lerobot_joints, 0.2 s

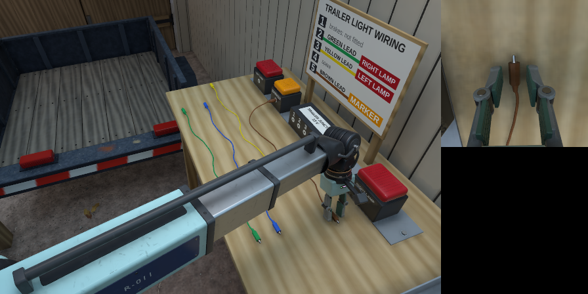R joints 41 83 138 138 -14 -88 108, 547 -514 869, -22 -13 -97, -52 85 0, 29. Torso joints 683. Base. Camera 2 -325 1592, 71 18 -68, 22 -98 -3
{"j1.pos": 41.5, "j2.pos": 83.4, "j3.pos": 137.6, "j4.pos": 137.5, "j5.pos": -14.3, "j6.pos": -88.1, "j7.pos": 108.3, "grip.pos": 30, "t1.pos": 682.7, "forward.pos": 0.0, "left.pos": 0.0, "turn_left.pos": 0.0}

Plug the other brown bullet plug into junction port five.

{"j1.pos": 41.5, "j2.pos": 83.4, "j3.pos": 137.5, "j4.pos": 137.5, "j5.pos": -14.3, "j6.pos": -88.1, "j7.pos": 108.3, "grip.pos": 0, "t1.pos": 682.7, "forward.pos": 0.1, "left.pos": -0.1, "turn_left.pos": 0.0}
